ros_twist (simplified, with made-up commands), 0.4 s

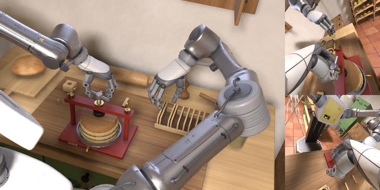R 601 -223 222, 0 0 -100, -71 70 0, 43, tips 14 21 134, 25 81 135, 6 81 135, -11 81 131. L 571 6 198, 0 0 -100, -44 90 0, 39, tips 14 -23 134, 25 -78 135, 6 -78 135, -11 -79 131. Base. Camera -257 -379 929, 75 21 -62, 33 -94 7

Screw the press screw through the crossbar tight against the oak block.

right_twist: {linear: {x: 0.000, y: 0.001, z: 0.000}, angular: {x: 0.00, y: 0.00, z: 0.00}}
right_gripper: {position: 0.043}
right_thumb: {thumb_x: 0.000, thumb_y: 0.000, thumb_z: 0.000}
right_index: {index_x: 0.000, index_y: 0.000, index_z: 0.000}
right_middle: {middle_x: 0.000, middle_y: 0.000, middle_z: 0.000}
right_ring: {ring_x: 0.000, ring_y: 0.000, ring_z: 0.000}
left_twist: {linear: {x: -0.001, y: -0.002, z: -0.002}, angular: {x: 0.00, y: -0.01, z: -0.72}}
left_gripper: {position: 0.037}
left_thumb: {thumb_x: 0.000, thumb_y: 0.000, thumb_z: 0.000}
left_index: {index_x: 0.000, index_y: 0.000, index_z: 0.000}
left_middle: {middle_x: 0.000, middle_y: 0.000, middle_z: 0.000}
left_ring: {ring_x: 0.000, ring_y: 0.000, ring_z: 0.000}
cmd_vel: {linear: {x: 0.000, y: 0.000}, angular: {z: 0.000}}
